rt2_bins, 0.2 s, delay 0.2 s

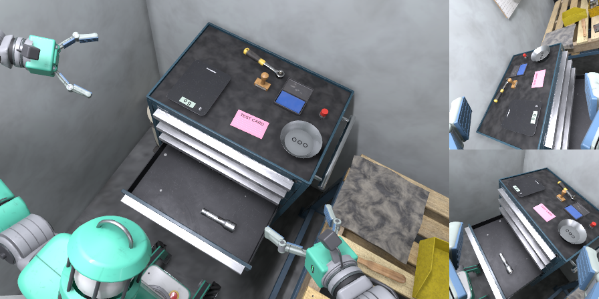R 391 -235 776, 48 73 -50, 82 -57 -5, 116. L 422 333 797, 59 -75 -31, -80 -48 -36, 116. Base. Camera 165 -162 1402, 39 19 -90, 56 -82 7

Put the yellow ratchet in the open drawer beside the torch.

0 128 129 128 128 128 128 0 128 129 128 128 128 128 0 145 139 108
